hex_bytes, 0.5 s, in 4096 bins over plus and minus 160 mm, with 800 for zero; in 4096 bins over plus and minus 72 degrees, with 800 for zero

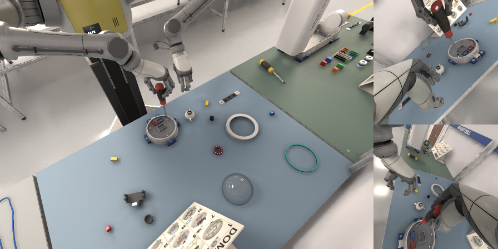R -120 498 524, 2 100 2, 100 -2 1, 26, tips 15 28 134, 25 70 136, 7 71 135, -11 65 132. L -48 612 675, 0 100 0, -40 0 92, 42, tips 14 -22 134, 26 -80 135, 7 -80 135, -11 -44 71. Base. Camera 705, -3 81 59, 100 4 0

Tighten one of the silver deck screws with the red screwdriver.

7FD81F8167EF7F0C88E4C8008008008008008008008008008008008008047FE80080080080098B800800800800800800800800800800800800800800800
